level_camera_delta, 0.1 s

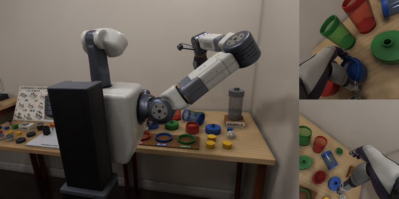R 254 237 1133, 0 100 0, 24 0 97, 96, tips 15 -12 123, 21 106 124, 4 106 125, -13 107 122, -28 104 102. L -7 536 1222, 0 100 0, -24 0 -97, 76, tips 15 7 125, 24 -84 125, 6 -84 125, -10 -40 65, -21 -39 58. Base. Camera 1391, -1 30 95, 100 5 0

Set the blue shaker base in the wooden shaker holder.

L500497500500500500483t501473503i499514499m500514497r500500497l501500497
